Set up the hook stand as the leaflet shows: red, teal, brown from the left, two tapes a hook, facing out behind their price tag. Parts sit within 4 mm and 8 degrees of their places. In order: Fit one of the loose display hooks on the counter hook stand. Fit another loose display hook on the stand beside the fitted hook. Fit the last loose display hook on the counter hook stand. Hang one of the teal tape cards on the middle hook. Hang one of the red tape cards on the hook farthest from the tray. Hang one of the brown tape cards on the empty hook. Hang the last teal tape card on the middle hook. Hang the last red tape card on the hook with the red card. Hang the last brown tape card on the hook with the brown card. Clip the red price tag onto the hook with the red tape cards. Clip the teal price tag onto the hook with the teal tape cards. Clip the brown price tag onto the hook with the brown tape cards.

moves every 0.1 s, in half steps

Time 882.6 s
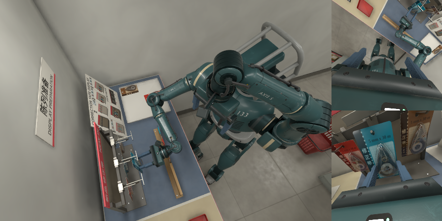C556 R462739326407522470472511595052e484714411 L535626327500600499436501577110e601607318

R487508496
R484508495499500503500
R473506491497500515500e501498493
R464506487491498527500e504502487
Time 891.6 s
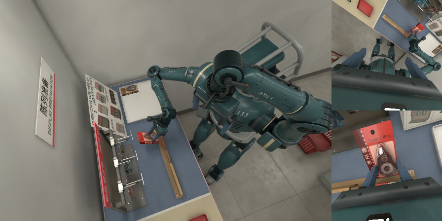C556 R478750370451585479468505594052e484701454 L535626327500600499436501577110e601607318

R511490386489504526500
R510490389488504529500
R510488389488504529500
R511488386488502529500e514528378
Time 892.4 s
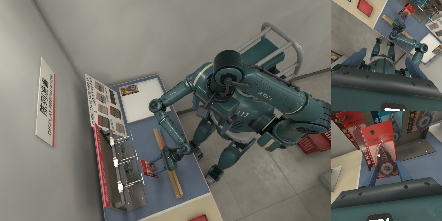C556 R481743318417547471472508596052e488716401 L535626327500600499436501577110e601607318

R501482401486502534500
R498482418487502531500
R495486446489502526500
R494494476492502520500
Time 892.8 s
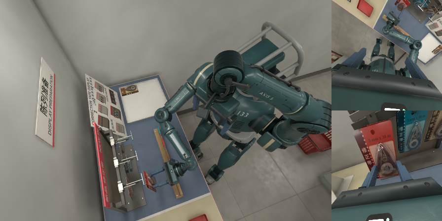C556 R481740303408525470472510595052e497715385 L535626327500600499436501577110e601607318

R494498492
R497502499499498503500
hold
hold
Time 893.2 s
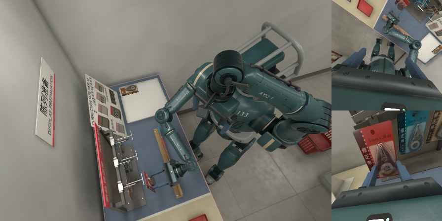C556 R480740302407522470471510595052e497716384 L535626327500600499436501577110e601607318

R500500500
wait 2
R489494497
R478490493
R473490491502500499500
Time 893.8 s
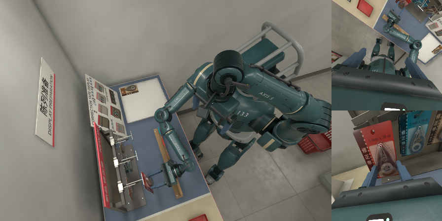C556 R478739301407522470471510595052e497715385 L535626327500600499436501577110e601607318

R475492490
R480498492e493488499
R485504497
R487508496
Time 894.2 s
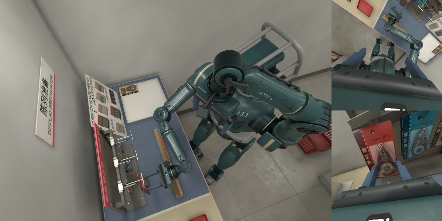C556 R473738300407523470471510595052e495713384 L535626327500600499436501577110e601607318

R487510496
R487510496
R487508496
R484508495
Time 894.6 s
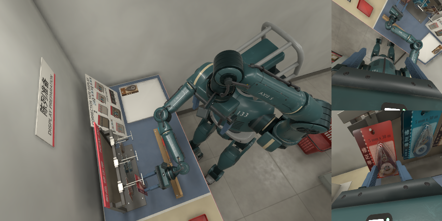C556 R470740299407523470471510595052e496713385 L535626327500600499436501577110e601607318

R483508493499500503500
R475506490494500514500
R464504487490500528500
R464502487491500530500
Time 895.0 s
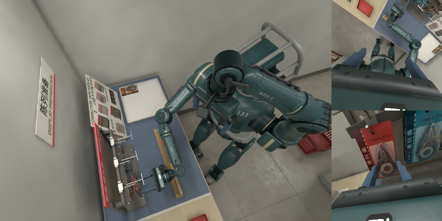C556 R463742297405508470470510595052e497715383 L535626327500600499436501577110e601607318

R469500489492498524500
R483500493496498513500
hold
hold
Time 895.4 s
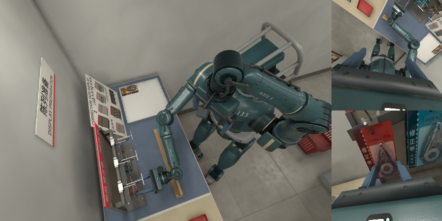C556 R460742295405499469469510594052e499716381 L535626327500600499436501577110e601607318

R500500500500500500520
hold
hold
hold
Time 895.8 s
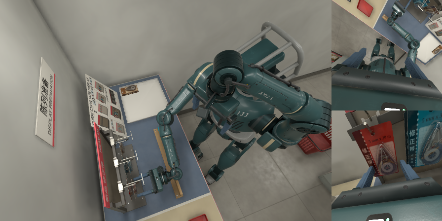C556 R460742295405499469469510594072e499716381 L535626327500600499436501577110e601607318

R504500503
R520496508
R535492516501502497500e493496508
R539488532503500489500e478492523
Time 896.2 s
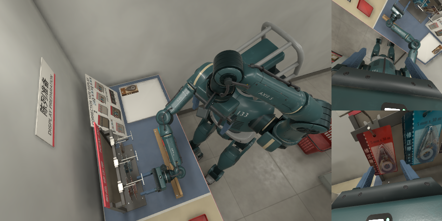C556 R465740298405501469469510595072e499716382 L535626327500600499436501577110e601607318

R532488549507500483500e465490541
R516492575509500478500
R500496597510500475500
R490498607510500475500
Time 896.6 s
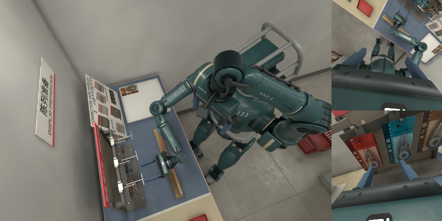C556 R468739315407520469470509595072e489714396 L535626327500600500436501577110e601607318

R486500608509500478500e456482602
R483502608509500478500e463476602
R481502607509500478500e470474608
R479504608510500479500e479472612
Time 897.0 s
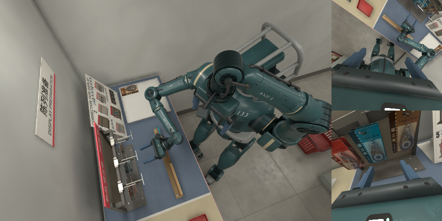C556 R466739336412535469470508595072e481709419 L535626327500600500436501577110e601607318

R476504607510500479500e489466614
R476506607508500480500e498460618
R475508605507500478500e507456618
R475508605509500478500e518452617
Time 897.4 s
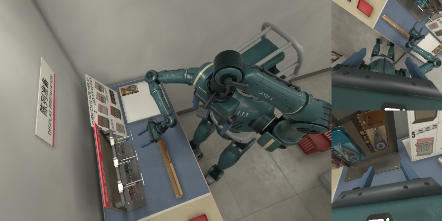C556 R460741362420552472471507595072e481701445 L535626327500600500436501577110e601607318

R475506605510500479500e526442617
R475510605510498479500
R474510606510498479500
R474510606509500478500
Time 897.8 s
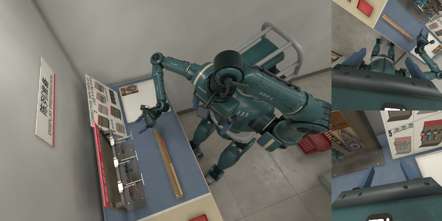C556 R455743385430566475471505596072e489688469 L535626327500600500436501577110e601607318

R474512603509500478500
R473512604510500479500
R474514606510500479500
R473514604508498480500
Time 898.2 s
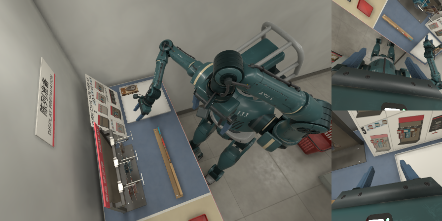C556 R450746408442578479471504596072e503677485 L535626327500600500436501577110e601607318

R473514604508498480500
R474516603509500478500
R474518603509500478500e535480520
R476518602510498479500
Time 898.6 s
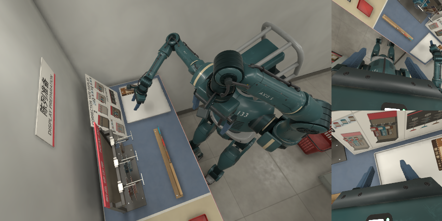C556 R444749431455588483471504596072e513671491 L535626327500600500436501577110e601607318

R477518604510498479500
R475520605510498479500
R476522602510498479500
R476522602509500478500
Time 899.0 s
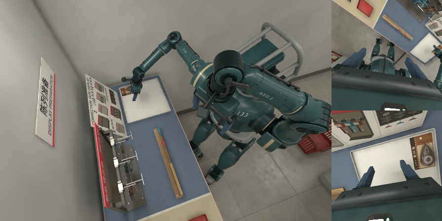C556 R439754454469595489471502596072e515668492 L535626327500600499436501577110e600608318

R476522602509500478500
R478524601510498479500
R478526601510498479500
R478528601509498478500
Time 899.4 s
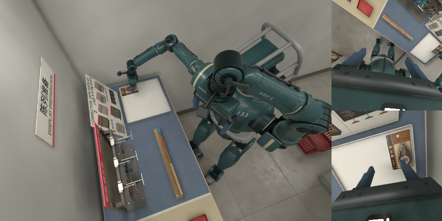C556 R435758473483598493470501595072e510672489 L535626327500600499436501577110e600608318

R480530596510498477500
R487524572510500479500
R494516541508500485500
R498508519505500493500
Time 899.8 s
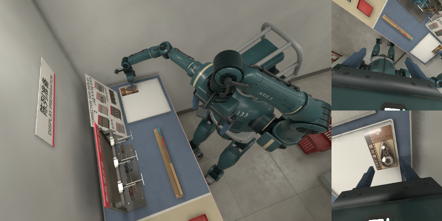C556 R432763489499600499470501595072e502679483 L535626327500600499436501577110e600607318

R498502505504500498500
hold
hold
hold
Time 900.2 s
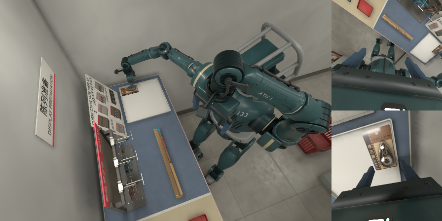C556 R432764489500600500470500595072e501680482 L535626327500600499436501577110e600608318

R486508491
R473516482
R464524474
R461526473
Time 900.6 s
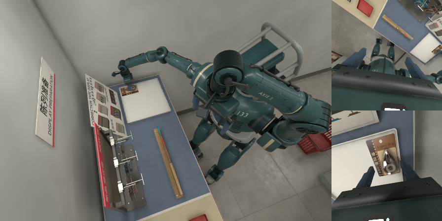C556 R426768485500600500469500595072e496684478 L535626327500600499436501577110e600608318

R468530478500498500500
R479532486e474522459
R490530494e483516471
R496522500
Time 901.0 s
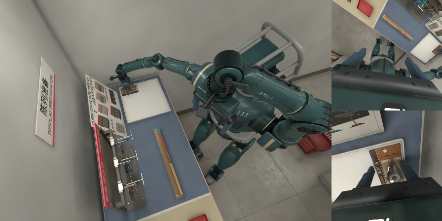C556 R422774483500600500469500595072e490690469 L535626327500600499436501577110e601607318

R501514502
hold
hold
R500500500
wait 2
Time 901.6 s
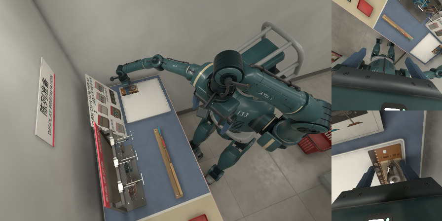C556 R422775483500600500469500595072e490692468 L535626327500600499436501577110e601607318

R503504492
R507508483
R507506478
R507502478
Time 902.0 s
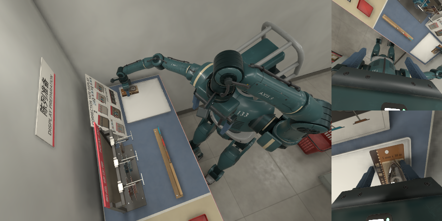C556 R423776479500600500469500595072e491691470 L535626327500600499436501577110e601607318

R504500487
hold
hold
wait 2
R507500514
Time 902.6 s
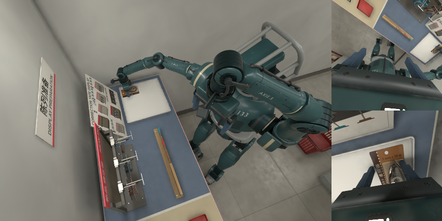C556 R423776478500600500469500595072e491690471 L535626327500600499436501577110e601607318

R515500528
R526500534500498500500
R534500527
R538500521
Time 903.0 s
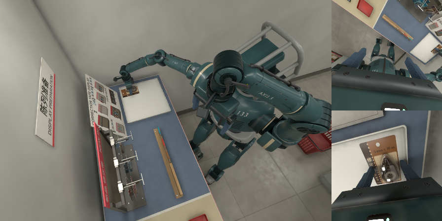C556 R428776484500600500468500595072e495687476 L535626327500600499436501577110e601607318

R535500516
R521500510
hold
hold
hold
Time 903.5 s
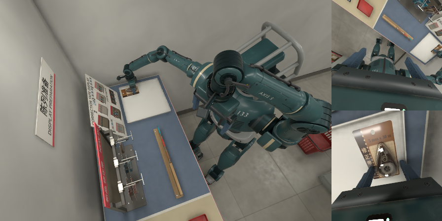C556 R433776486500600500468500595072e498684480 L535626327500600499436501577110e601607318

hold
R500500500500500500497
hold
R500500500500500500497
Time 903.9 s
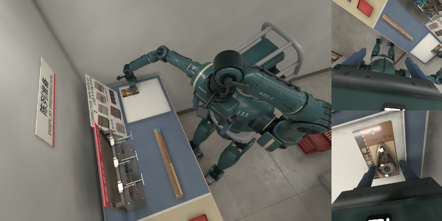C556 R433776486500600500468500595069e498684479 L535626327500600499436501577110e601607318

R500500500500500500497
R500500500500500500497
R500500500500500500497
R500500500500500500497
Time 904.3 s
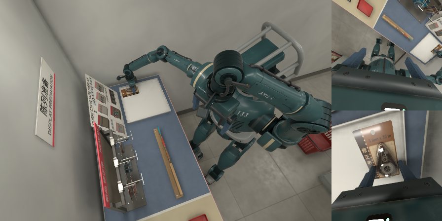C556 R433776486500600500468500595062e498684479 L535626327500600499436501577110e601607318

R500500500500500500497
R500500500500500500497
R500500500500500500497
R500500500500500500497
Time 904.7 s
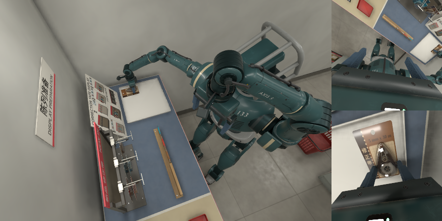C556 R433776486500600500468500595056e498684479 L535626327500600499436501577110e601607318

R500500500500500500497
R500500500500500500497
R500500500500500500497
hold
R500500500500500500497
hold
R500500500500500500497
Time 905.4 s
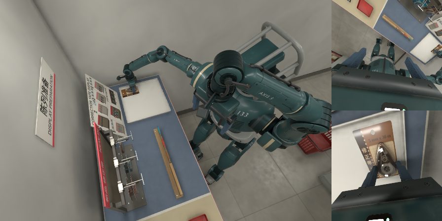C556 R433776486500600500468500595052e498684479 L535626327500600499436501577110e601607318

R499498498501500502500
R500484496500500504500
R500468487496502509500
R505454457492502515500
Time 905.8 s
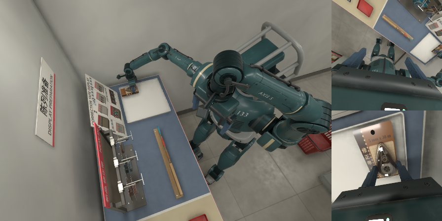C556 R433772484495600498469500595052e500681482 L535626327500600499436501577110e601607318

R511448425491502522500
R517450406489502526500
R523456400489502526500
R527464396490502523500e539476523
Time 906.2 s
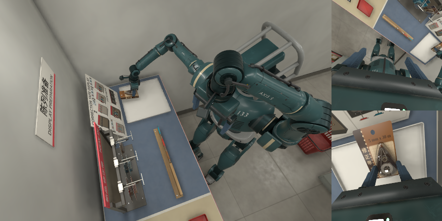C556 R437761464476597492470500595052e510671489 L535626327500600499436501577110e601607318

R529468395488502524500e532484518
R530472397489502526500e521482510
R535478397489502526500e512488505
R536482396487500527500
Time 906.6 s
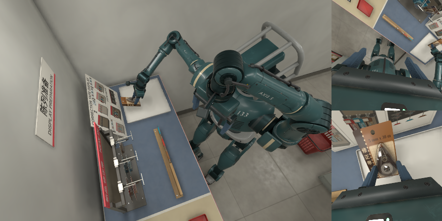C556 R443756444459590486471502596052e515668492 L535626327500600499436501577110e601607318

R537484398486502530500
R538486395487502531500
R535486394487502531500
R534486395487502531500
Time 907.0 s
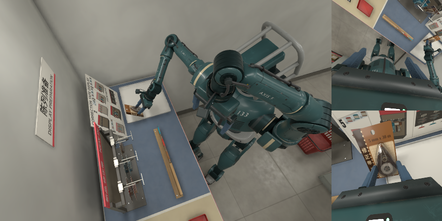C556 R452753418438575478472504596052e512672491 L535626327500600499436501577110e601607318

R533488398487502531500
R532486396484502531500
R531484394484502531500
R528482393486502530500
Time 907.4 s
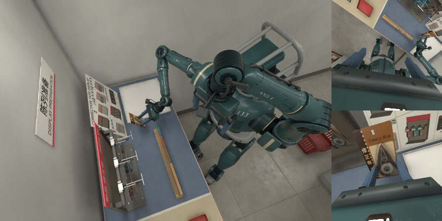C556 R459749395422556473472507596052e498683479 L535626327500600499436501577110e601607318

R524480393488502529500
R519478393490502528500e438566388
R515474393490502525500
R510470393490502525500
